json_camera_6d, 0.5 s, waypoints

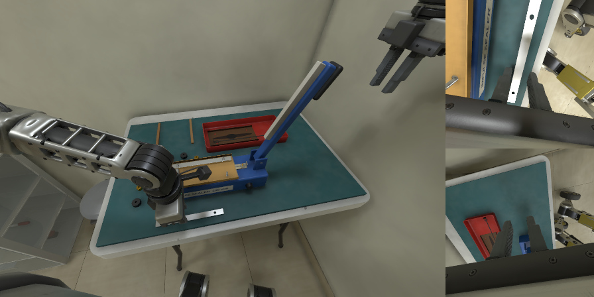R 358 -145 373, 0 68 73, 19 72 -67, 24. L -106 170 440, 8 67 74, 19 72 -67, 26. Base. Head 9 47. Camera 497, 0 -68 -73
{"right": {"position": [0.358, -0.145, 0.373], "rotation": [0.982, -0.137, 0.129, 0.189, 0.718, -0.670], "gripper": 0.024}, "left": {"position": [-0.106, 0.170, 0.440], "rotation": [0.979, -0.192, 0.073, 0.190, 0.718, -0.670], "gripper": 0.026}, "base": [0.000, 0.000, 0.000], "head": [0.159, 0.818]}

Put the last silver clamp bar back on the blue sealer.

{"right": {"position": [0.358, -0.145, 0.373], "rotation": [0.982, -0.137, 0.129, 0.189, 0.718, -0.670], "gripper": 0.024}, "left": {"position": [-0.107, 0.190, 0.463], "rotation": [0.979, -0.191, 0.073, 0.190, 0.717, -0.671], "gripper": 0.026}, "base": [0.000, 0.000, 0.000], "head": [0.157, 0.816]}
